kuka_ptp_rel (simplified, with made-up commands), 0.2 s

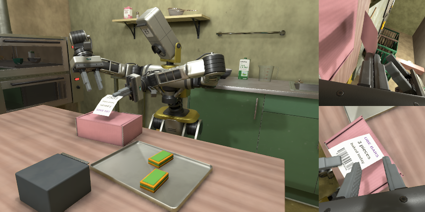R joints 108 33 -82 73 -67 84 -25, 545 -108 1050, 18 47 -87, 93 -36 0, 37. L joints 110 18 -105 122 21 -75 20, 483 -55 1008, 91 -36 -22, 24 1 97, 0. Torso joints 289. Base. Camera 1175 454 1201, -88 -40 -27, -42 91 1

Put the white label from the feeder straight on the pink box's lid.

R: PTP_REL {A1 0.01, A2 0.04, A3 0.01, A4 0.07, A5 0.00, A6 -0.01, A7 0.02}
L: PTP_REL {A1 0.14, A2 -0.48, A3 0.54, A4 0.40, A5 1.16, A6 -0.70, A7 -0.02}
L: GRIP(0.3)
